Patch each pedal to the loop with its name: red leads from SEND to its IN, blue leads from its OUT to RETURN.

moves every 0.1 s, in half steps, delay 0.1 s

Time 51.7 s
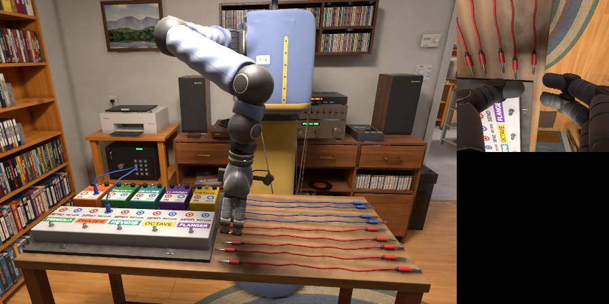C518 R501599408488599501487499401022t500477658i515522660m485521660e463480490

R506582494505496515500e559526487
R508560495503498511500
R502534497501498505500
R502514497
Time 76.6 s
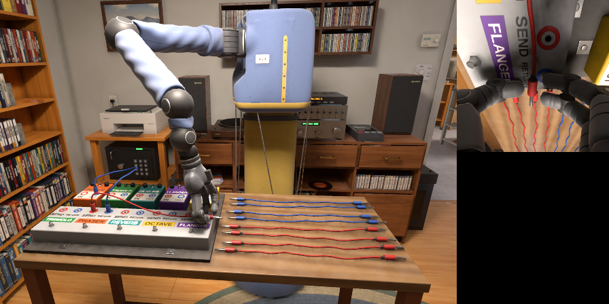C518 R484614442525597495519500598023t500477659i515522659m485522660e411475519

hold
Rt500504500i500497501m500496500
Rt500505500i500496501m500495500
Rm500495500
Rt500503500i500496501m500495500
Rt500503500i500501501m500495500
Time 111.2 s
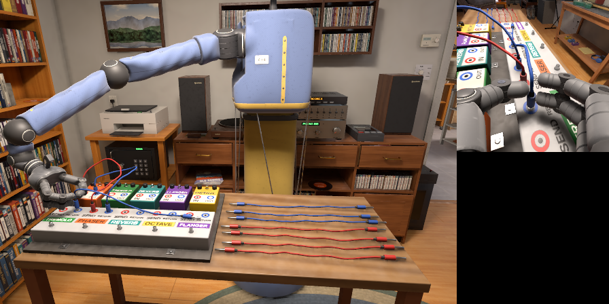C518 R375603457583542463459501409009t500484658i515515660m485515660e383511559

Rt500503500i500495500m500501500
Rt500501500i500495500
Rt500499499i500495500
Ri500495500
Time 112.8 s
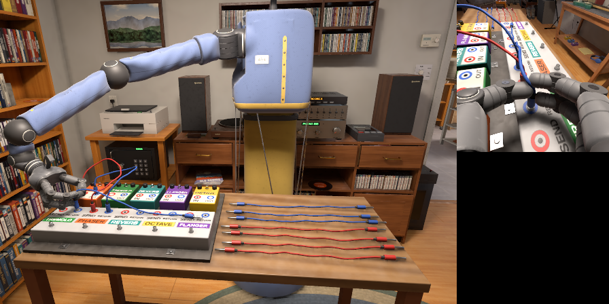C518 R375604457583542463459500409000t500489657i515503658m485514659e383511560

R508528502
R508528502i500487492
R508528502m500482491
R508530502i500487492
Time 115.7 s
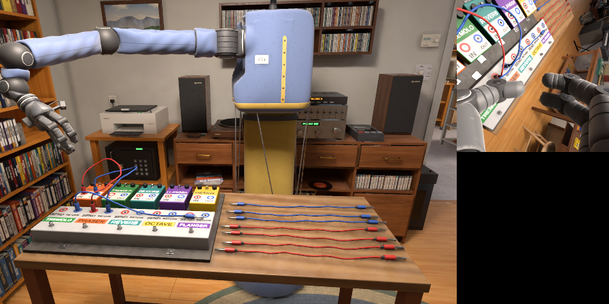C518 R381561459568568473543433440022t500477658i515522660m485522660e371475580

R617532477464450532500
R618530475465450530500
R619530476468448530500
R618530478468446530500e508488484
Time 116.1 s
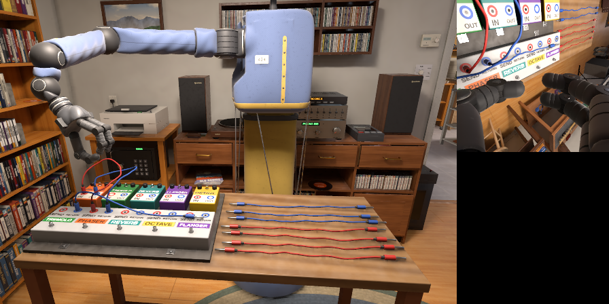C518 R405567455560577478574436480022t500477658i515522660m485522660e371475579

R616532479469444528500e514486473
R618532478472442527500e519484460
R615530476475442527500e521484454
R617532477476442525500e526484450
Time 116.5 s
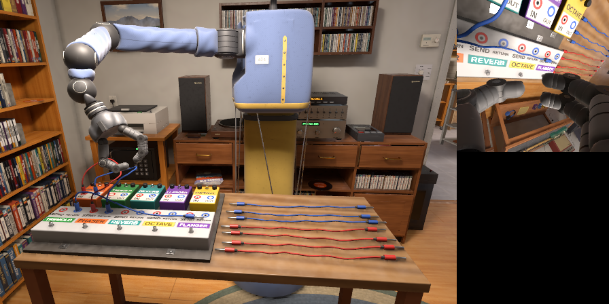C518 R430573450551585483585455527022t500477658i515522660m485522660e376471567

R615534480478442524500e530482446
R607538481479440523500
R596548481481438524500
R576564483482438522500
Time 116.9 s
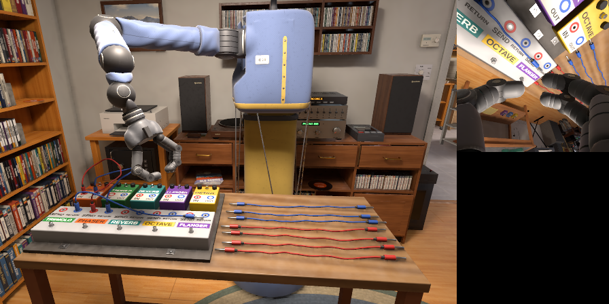C518 R454580446541591488569478569022t500477658i515522660m485522660e385468550

R559582487485438521500e540500445
R538586491487444518500e533504457
R522578495492454514500e526508469
R511562497494466510500
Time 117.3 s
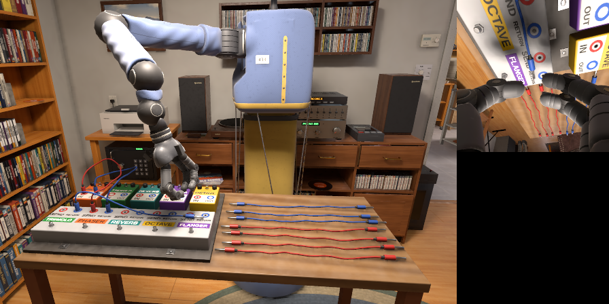C518 R467596443530595494534495594022t500477658i515522660m485522660e398468533

R508544498496478507500
R505524496497488505500
hold
hold
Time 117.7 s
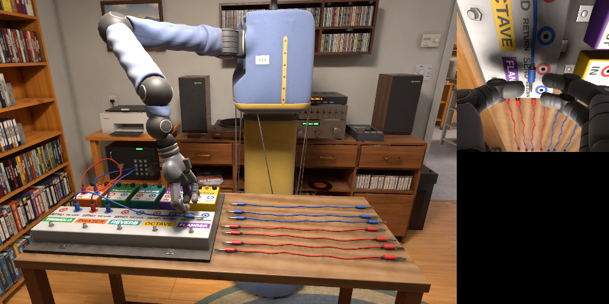C518 R469605443526597496516500599022t500477658i515522660m485522660e403470527

R501504498
hold
hold
R499506497
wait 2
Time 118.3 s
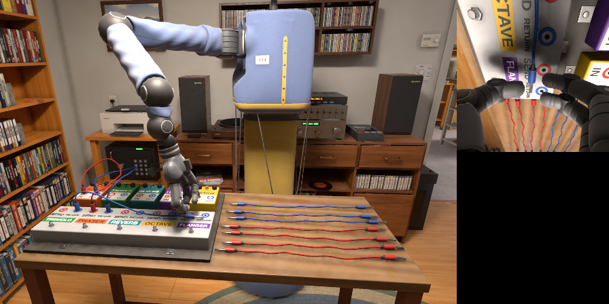C518 R469605443525597496516500599022t500477658i515522660m485522660e403470527

hold
R502514497
R502526497500502500500
R502532497
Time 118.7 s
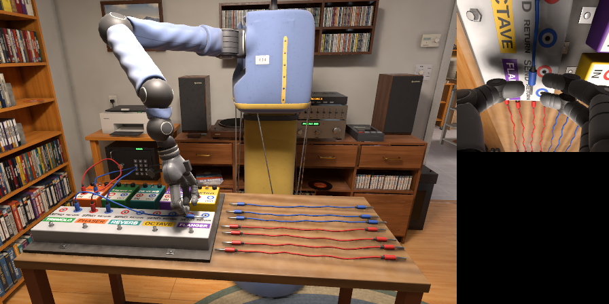C518 R468607443525597496516500599022t500477658i515522660m485522660e403471527

R502530497500502500500
R502528497
R499524497
R499514497
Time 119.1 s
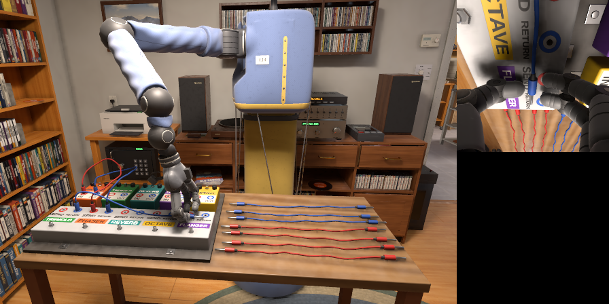C518 R469613443525597496517500599022t500477658i515522660m485522660e404475526

hold
hold
Rt500504500i500496501m500495500
hold
Rt500504500i500496501m500495500
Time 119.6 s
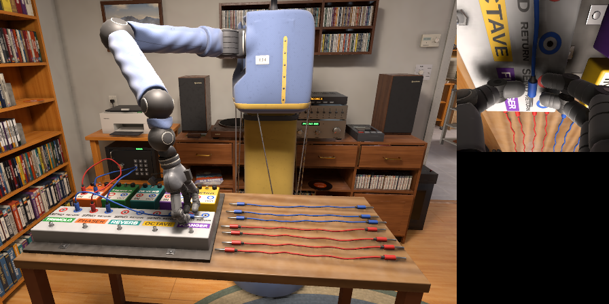C518 R469614443525597496517500599018t500479658i515520659m485519660e404475526

Rt500503500i500501501m500495500
Rt500503500m500495500
Rt500503500m500495500
Rt500504500m500495500
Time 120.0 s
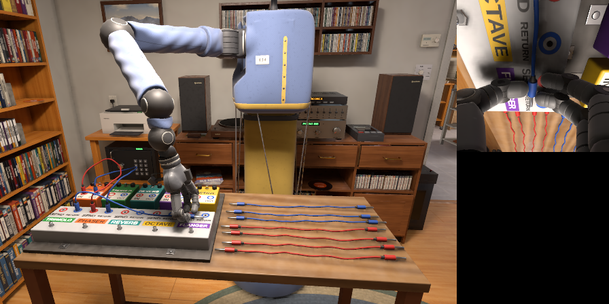C518 R469613443525597496517500599011t500483659i515520659m485513660e404475526

Rt500499500m500500499
Rt500504497i500496499m500496497
Rt500509493i500491496m500491494
Rt500513491i500488495m500488493
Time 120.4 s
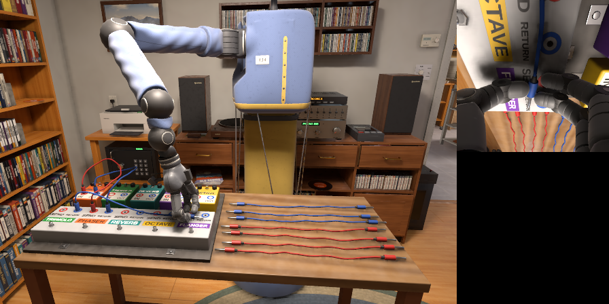C518 R469614443525597496517500599010t500484658i515520659m485513660e404475526

Rt500511494i500492497m500489494
R501494498m500488494
R501478498t500509496i500497499
R499466497501508498500
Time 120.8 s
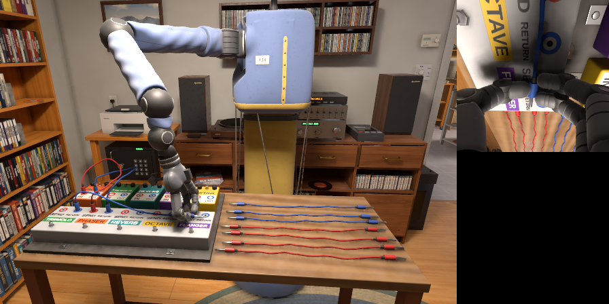C518 R469612443525597495517500599007t500485658i515515658m485514661e403475526

R497460501503518495500i500496498e465478539
R493456503507532492500e458480547
R490448505511546490500
R487446506513554487500t500509495
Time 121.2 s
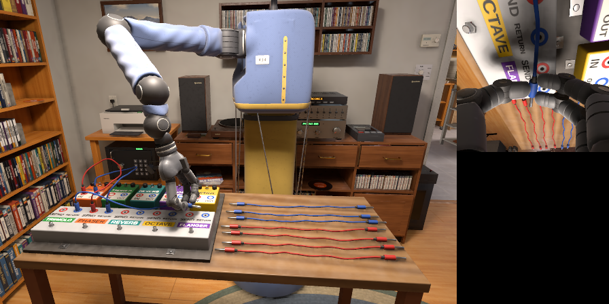C518 R468604444528596494530497595007t500485658i515515658m485514661e400471531

R485444510517560484500t500510494i500494497m500486492
R483442509518562483500t500512493i500493497m500485492
R482444510518562483500t500512492i500493496m500485491e448498574
R478450513519562484500t500514492i500492496m500483491e446498577
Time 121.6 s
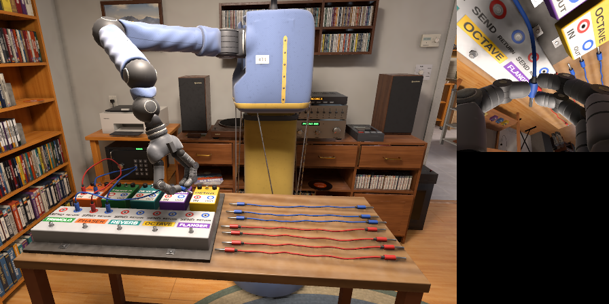C518 R464590446536593490570481568006t500485658i515514658m485514661e391472542

R472456516520562482500e449506581
R462468524521560480500e445514591
R453476528524560479500e446514593
R448480532525560478500e447514599
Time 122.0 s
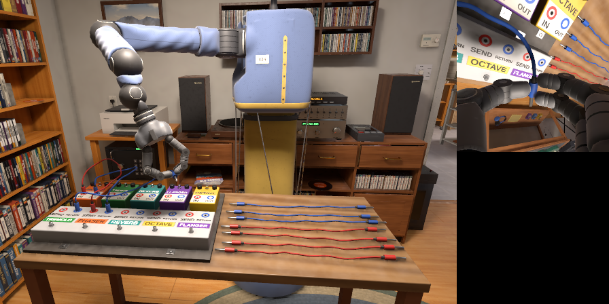C518 R457580451542589485589462526006t500485659i515514659m485514661e382472555

R451480531525558478500
R448482532527558479500
R448482532528558477500
R448482532529556475500
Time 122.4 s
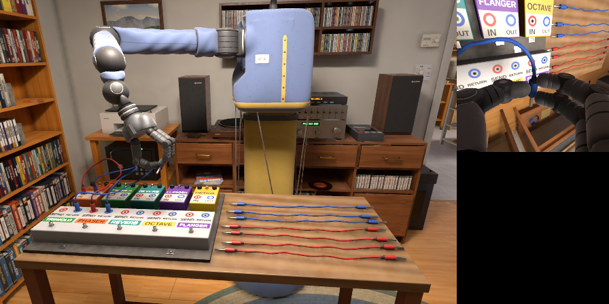C518 R445575458549585481582447479006t500485659i515514659m485514661e374476570

R448482532531554476500
R448482532531556476500
R448482532532554475500
R447482533533552473500
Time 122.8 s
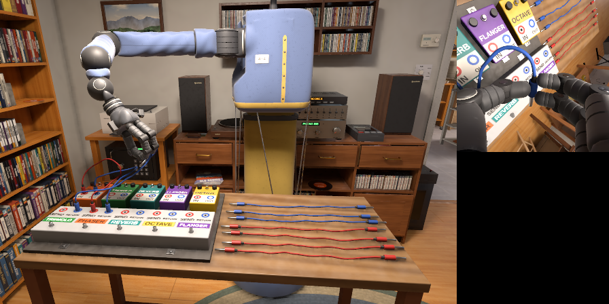C518 R434570466556580477554444438006t500485659i515514659m485514661e369479586

R448480532534552474500
R450482533535552472500i500492496m500483489
R451482531535550472500
R448482532538548472500
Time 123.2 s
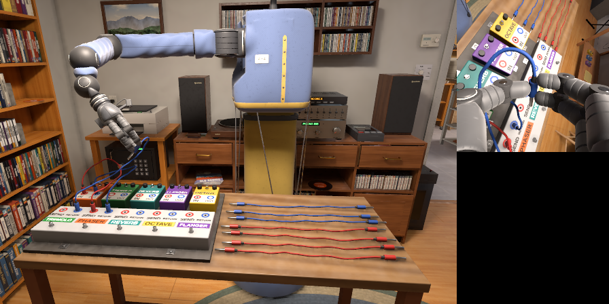C518 R423565474562574473514456411006t500485659i515514659m485514661e366481600

R448482532538548472500
R449486530539546470500
R452492529539544470500
R458516524530536466500t500512493i500493496m500484490
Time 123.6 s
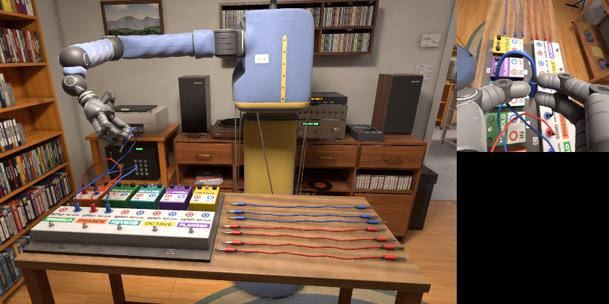C518 R412561481568567470474484405006t500485659i515514659m485514661e364481612

R466548514510522460500t500514492i500492495m500482489
R474570508495510457500
R482576503489502463500e501520514
R491572499487500471500e502520504
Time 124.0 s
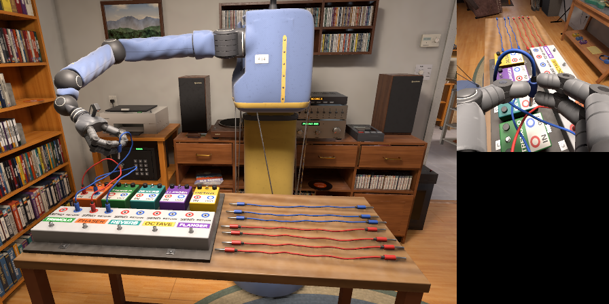C518 R405570485580548464459501409006t500485659i515514659m485513661e364485618

R494568499487502476500e498526499
R495570501489502479500
R496564500490502482500
R498568499494500487500
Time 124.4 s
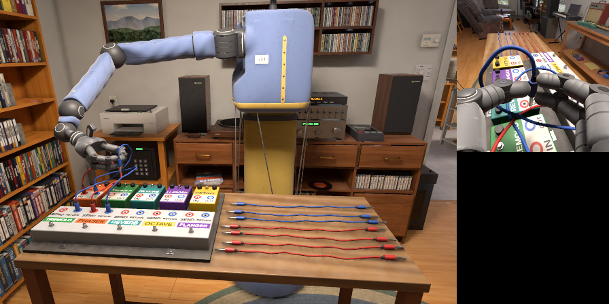C518 R403584485587531461459500409006t500485659i515514659m485513661e364490614

R500570500497500493500
R504566498t500512493i500493496m500483489
R504554498t500509495i500495498m500486491
R504536498t500511493i500494497m500487493
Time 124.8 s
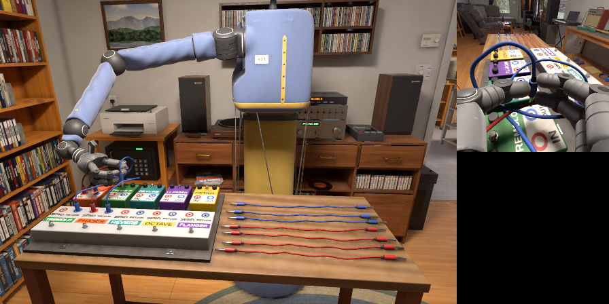C518 R402597485588526461459500409006t500485659i515514659m485513661e366499609

R502518497500502500500m500487494
hold
hold
hold
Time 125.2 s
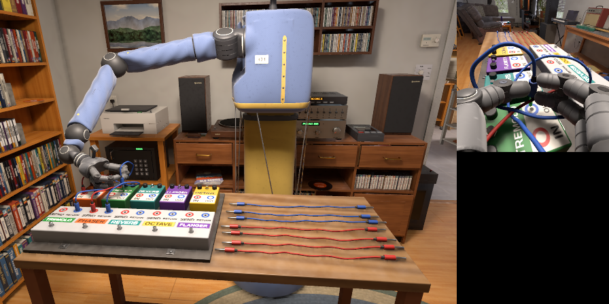C518 R403600485588526460458500409006t500485659i515514659m485513662e366501608

hold
hold
R502500497
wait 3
R504508498498500503500
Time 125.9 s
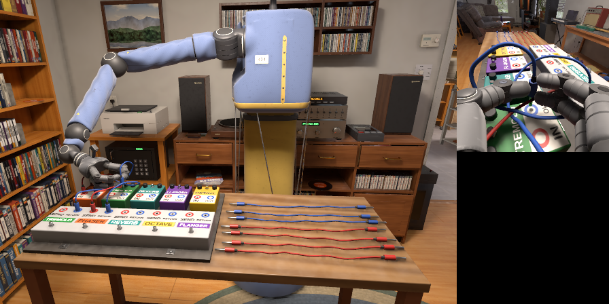C518 R403600485588526460458500409006t500485659i515514659m485513662e366501608

R505514496496500507500
R502514497
R502512497
R502512497
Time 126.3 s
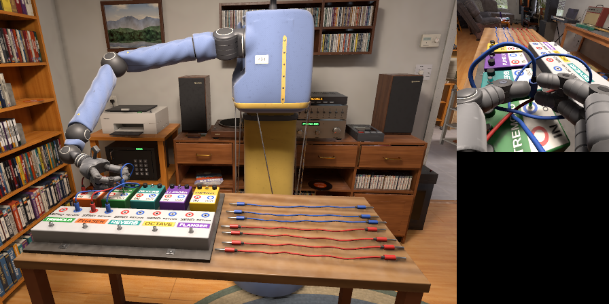C518 R403602485587528459458497409006t500485659i515514659m485513662e366501608

R504514498
R502516497
R502518497t500512493i500493497m500487493
R502520497t500514492i500492496m500485492
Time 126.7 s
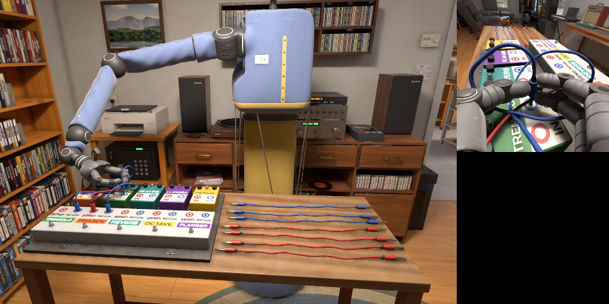C518 R403604485587529459458497409006t500485659i515514659m485513662e366502607

R504522498t500515491i500491496m500484491
Rt500516490i500490495m500483490
R502514497
Re502514497
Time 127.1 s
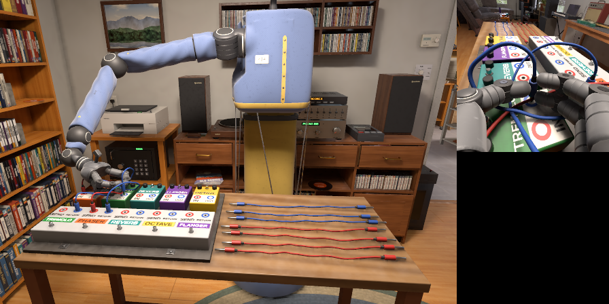C518 R403606485586531459458496409006t500485659i515514659m485513663e367502606

hold
hold
hold
R502506497
R502504497t500511492i500493496m500488492
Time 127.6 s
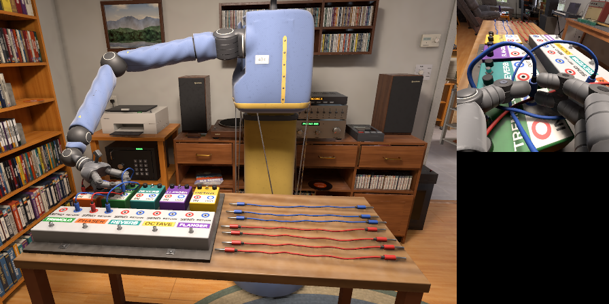C518 R403607485586531459458496409006t500485659i515514659m485513663e366501605

R499502497t500501497i500500499m500498496
R496502500t500494499i500505500m500505497
R489500503502500497500t500493500i500506501m500507498
R484496504504500500500m500508499
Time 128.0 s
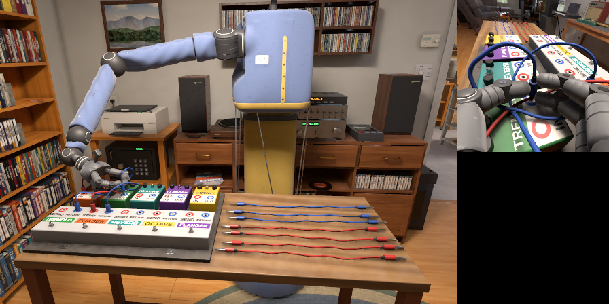C518 R402606485586531459458496409007t500484658i515515659m485514660e366501605

R486490503507502504500
R497486501509502508500m500503500
R513482494510502511500m500500501
R527482486508500510500t500501500m500499501
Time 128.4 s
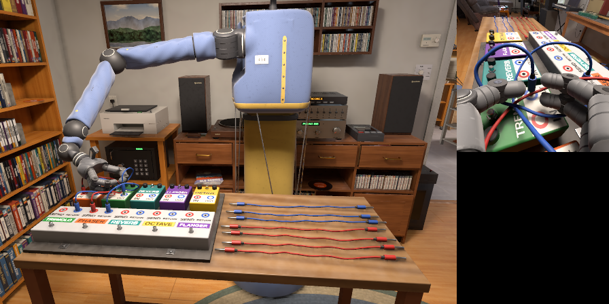C518 R399604486584537460458498409020t500478659i515520660m485521659e366496607

R528490484t500501500m500498500
R524502487
R516508493m500499500
R510504495
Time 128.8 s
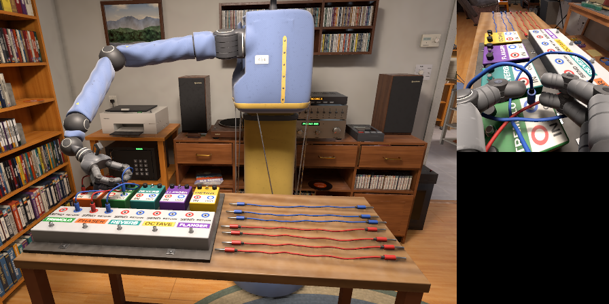C518 R404602484582542461457500409018t500479659i515520660m485520660e365494607

hold
R502502497
hold
hold
Rt500504500i500496500m500496500
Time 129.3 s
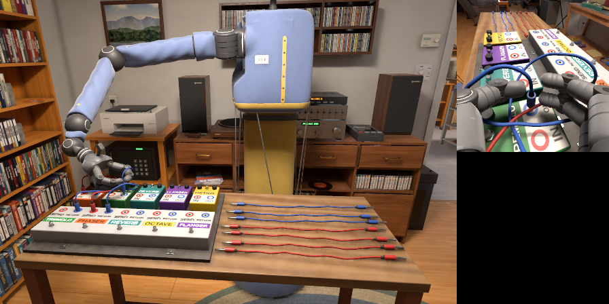C518 R405602483582542461458500409018t500479659i515520660m485519660e365494606

Rt500505500i500495500m500495500
Ri500495500m500495500
Rt500504500i500495500m500495500
Rt500503500i500495500m500495500
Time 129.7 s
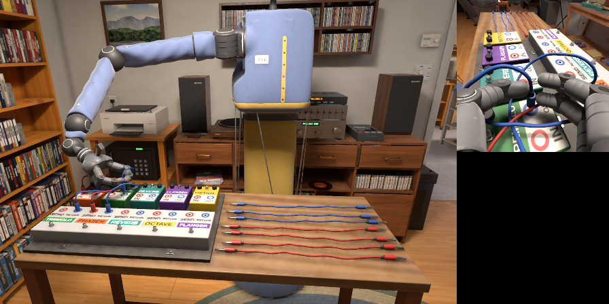C518 R405602483582542461458500409009t500484659i515515660m485515660e365494606

Rt500499500i500495500m500500499
Ri500495500m500500499
Ri500495500
Ri500495500
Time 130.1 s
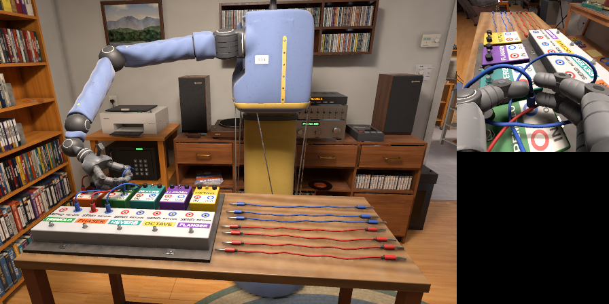C518 R405602483582542461458500409006t500483659i515509660m485515660e365494606

Ri500495500
Rt500505498i500498498m500497499
Rt500513493i500493494m500490495
Rt500519488i500488491m500484491
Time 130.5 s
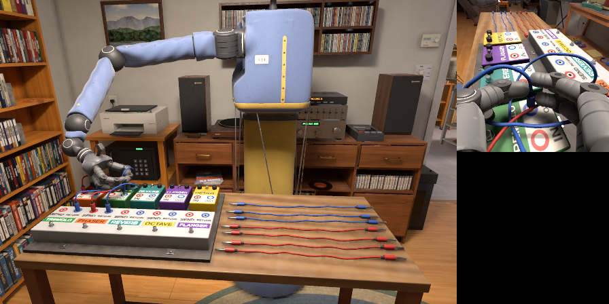C518 R405602483582542461458500409002t500485658i515505659m485514660e365494606

Rt500519487i500486491m500483490
Rt500517489i500488493m500482491
R503504499
hold
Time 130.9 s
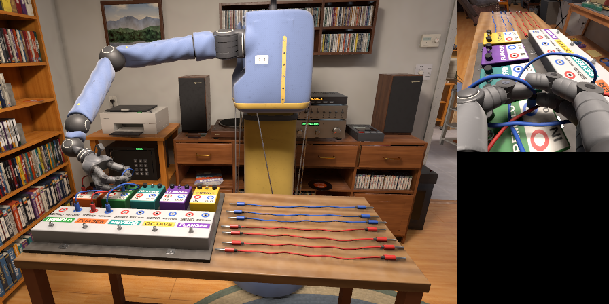C518 R405602483582542461458499409000t500490656i515498656m485515660e365494606

R503506499t500516490m500481491
R504510500i500491495
R505518503
R505524503
R505526503
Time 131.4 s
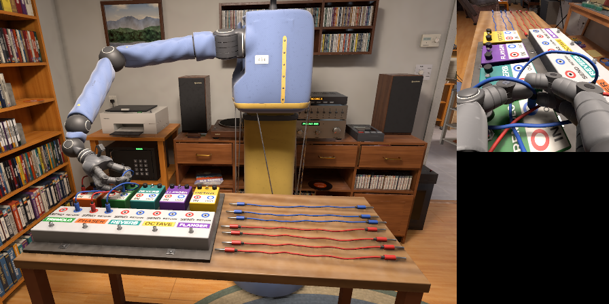C518 R405604484582542461458499409000t500490656i515498656m485515660e365495606

R505532503
R506532501
R506528501
R506526501
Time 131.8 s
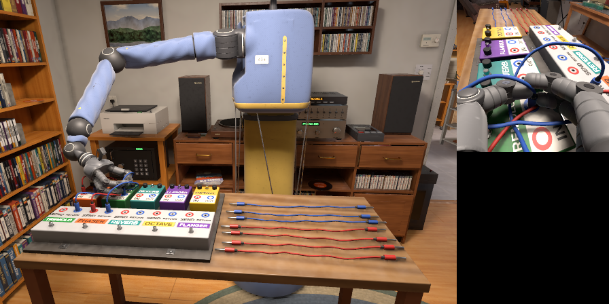C518 R406607484582542461458498409000t500490656i515498656m485515659e366496605

hold
R506524501504502498500
hold
hold
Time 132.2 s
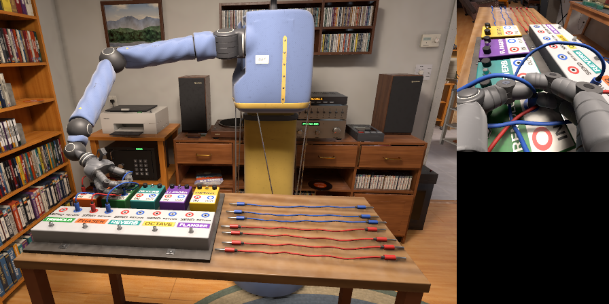C518 R406607484581543461458498409000t500490656i515497656m485515659e366496605

R505528503
R507530504
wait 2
R507524504t500514492i500495496m500482492
R507518504t500504497i500506500m500491496
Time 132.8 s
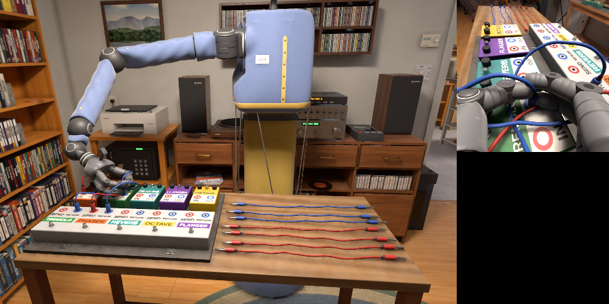C518 R406607484581543461457498410000t500490656i515497656m485515659e366496605

R505512503t500491502i500518503m500502500
R505506503t500487504i500519504m500505501
R500500504t500486504i500522505m500505501
R492490505t500489502m500504500
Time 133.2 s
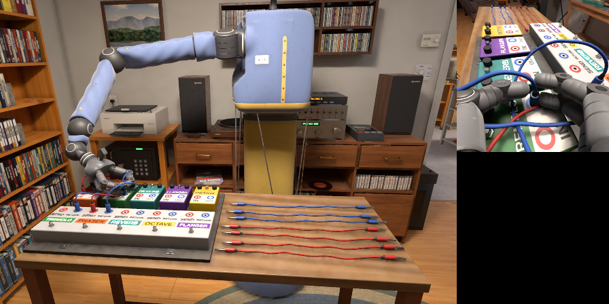C518 R406607484581543461457499410013t500481658i515514659m485520660e366496605

R480478509498498499500t500493501i500506501m500503500
R471464513496498502500i500501500
R475442511491494506500i500499500
R484420507486488512500
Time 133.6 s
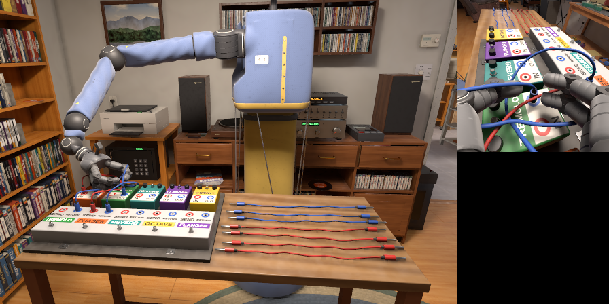C518 R401601487581543461458497409026t500474660i515523660m485523660e365494609

R488394504480482518500t500499498m500499500
R490370508478478522500i500499500
R488356512475476522500t500502494
R493354512477476523500t500504493m500499500
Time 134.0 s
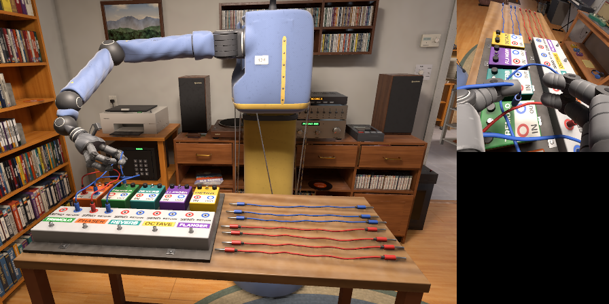C518 R400580486580548464472477407027t500473661i515522660m485522660e364487616

R519396495479476523500
R547428480480474521500t500500498
R580456471482476522500t500497500
R606478468481478524500t500495501
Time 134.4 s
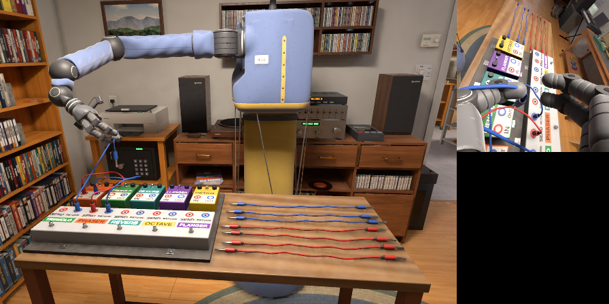C518 R404560485578554468495455411019t500480655i515522660m485522660e364481619

R626496462481478524500t500495502
R636502453482476526500t500495503
R643504449482476526500
R646504448480476525500t500498502
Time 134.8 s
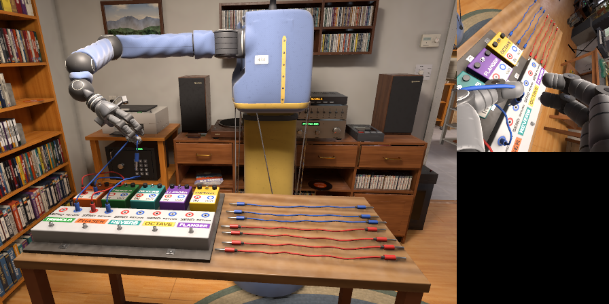C518 R426560477575560473519441422023t500476657i515522660m485522660e365480607

R651502451481476524500t500500502
R654500453483478525500e518484424
R659498453483480525500t500506500
R668494454484482526500t500511499
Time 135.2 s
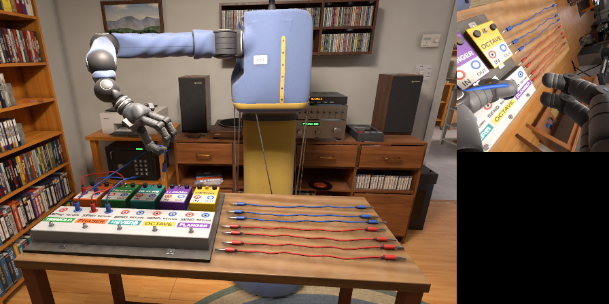C518 R455563464572567481550431448034t500465660i515522660m485522660e368480587

R678492456486484524500t500518499e536482405
R512496503499500502500t500524498i500504500m500503500 B500500500
R486492515507508497500t500531497i500507500m500507500
Rt500534495
